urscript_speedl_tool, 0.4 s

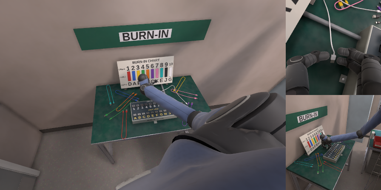R 118 931 770, 46 88 9, 45 -14 -88, 20, tips 0 -22 158, 15 20 160, -15 20 160. Base. Head -35 50. Camera 951, 0 77 64, 100 0 0

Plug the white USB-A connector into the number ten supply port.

speedl(in_tool([-0.001, 0.006, 0.007, 0.25, 0.06, 0.04]), a=5)
rq_move(234)
set_thumb([0.000, 0.013, 0.000])
set_index([0.000, -0.013, 0.000])
set_middle([0.000, -0.015, -0.001])
set_base([0.000, 0.000, 0.000])
set_head([0.00, 0.00])
